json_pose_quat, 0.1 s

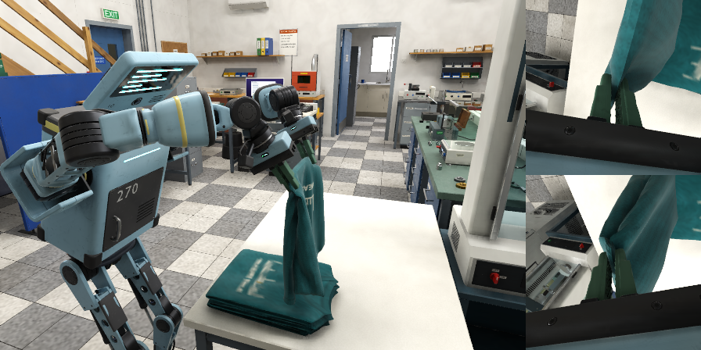R 664 -104 416, 48 27 -83, -86 -1 -50, 6. L 661 105 416, 49 -26 -83, -86 -1 -50, 7. Base. Camera 868 -827 696, -34 88 -32, 93 36 -1
{"right": {"position": [0.664, -0.104, 0.416], "rotation": [0.274, -0.705, 0.648, -0.091], "gripper": 0.006}, "left": {"position": [0.661, 0.105, 0.416], "rotation": [0.093, -0.656, 0.698, -0.272], "gripper": 0.007}, "base": [0.000, 0.000, 0.000]}

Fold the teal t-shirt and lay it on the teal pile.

{"right": {"position": [0.664, -0.104, 0.431], "rotation": [0.269, -0.706, 0.650, -0.080], "gripper": 0.000}, "left": {"position": [0.661, 0.106, 0.431], "rotation": [0.085, -0.658, 0.697, -0.270], "gripper": 0.000}}
